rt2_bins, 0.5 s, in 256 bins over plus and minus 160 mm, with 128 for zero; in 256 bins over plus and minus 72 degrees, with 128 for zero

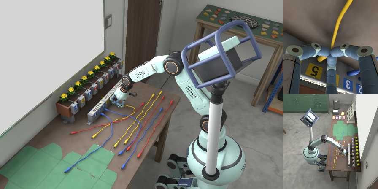R 581 -31 22, 34 2 -94, -10 99 -2, 0, tips 0 -10 134, 7 4 133, -3 4 133. Base. Camera -55 1090 1228, 29 -70 -65, -89 -44 8

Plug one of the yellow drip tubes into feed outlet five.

0 133 128 128 128 122 128 197 128 133 122 124 125 117 133 125 117 128 128 128
